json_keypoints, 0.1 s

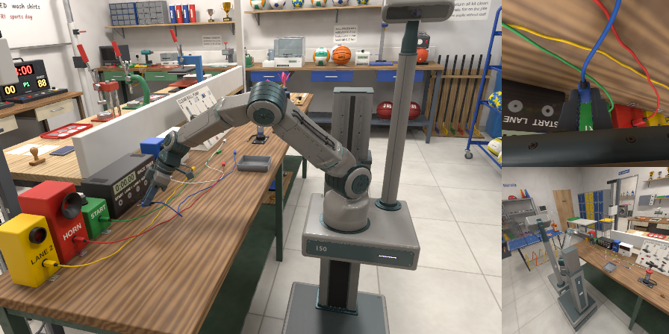R 212 -644 78, 29 -47 -83, 84 54 -1, 13. Base. Camera 1101 -25 618, -89 -25 -39, -26 97 -4
{"arm": {"points": [177.3, -587.3, 177.8, 198.7, -652.5, 78.1, 226.1, -635.0, 77.8]}, "base": [0.0, 0.0, 0.000]}

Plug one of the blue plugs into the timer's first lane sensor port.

{"arm": {"points": [155.4, -600.6, 176.7, 166.9, -666.9, 76.9, 185.8, -660.4, 76.7]}}
